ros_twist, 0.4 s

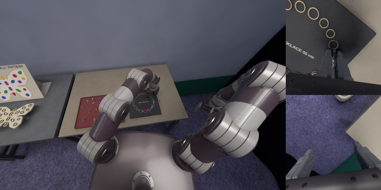R 327 -391 137, 0 1 -100, 43 91 0, 94. L 508 -40 30, 0 1 -100, 59 -81 -1, 13. Base. Camera 14 3 794, 55 4 -83, 7 -100 0

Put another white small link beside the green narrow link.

right_twist: {linear: {x: 0.000, y: 0.000, z: 0.000}, angular: {x: 0.00, y: 0.00, z: 0.00}}
right_gripper: {position: 0.094}
left_twist: {linear: {x: 0.000, y: 0.000, z: -0.004}, angular: {x: 0.00, y: 0.00, z: 0.00}}
left_gripper: {position: 0.028}
cmd_vel: {linear: {x: 0.000, y: 0.000}, angular: {z: 0.000}}
